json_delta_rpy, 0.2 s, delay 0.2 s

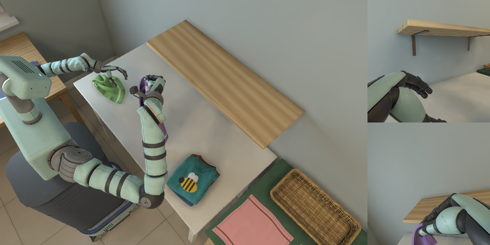R 435 -206 566, 2 91 -40, 100 0 5, 0, tips 12 35 106, 16 44 106, 3 43 107. L 459 138 222, 4 -75 -66, -97 13 -21, 51, tips 13 -8 105, 17 -70 105, 4 -72 105. Base. Camera 137 -753 1276, 34 39 -86, 76 -65 0

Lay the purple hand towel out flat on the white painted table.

{"left": {"position": {"x": -6.0, "y": -15.0, "z": 3.1}, "rotation": {"roll": -4.1, "pitch": 1.7, "yaw": -2.7}, "grip": 0.61, "thumb": {"thumb_x": 0.0, "thumb_y": 7.9, "thumb_z": 0.9}, "index": {"index_x": 0.0, "index_y": -6.2, "index_z": 0.0}, "middle": {"middle_x": 0.0, "middle_y": -2.3, "middle_z": 1.0}}}
